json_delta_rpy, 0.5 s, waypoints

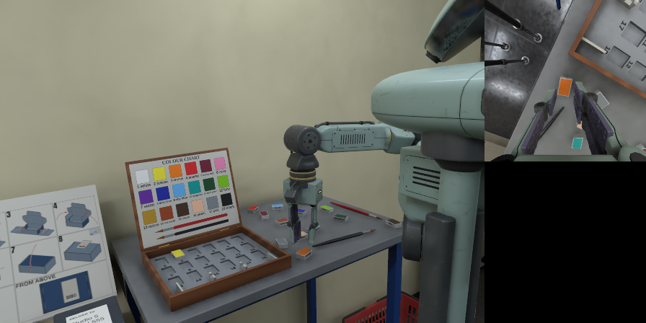R 505 108 57, 1 0 -100, 82 57 1, 30. Base. Camera -176 548 422, 90 -38 -20, -40 -92 -6

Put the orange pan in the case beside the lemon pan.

{"arm": {"position": {"x": 0.2, "y": 0.7, "z": -9.8}, "rotation": {"roll": -0.1, "pitch": 0.2, "yaw": 0.1}}}
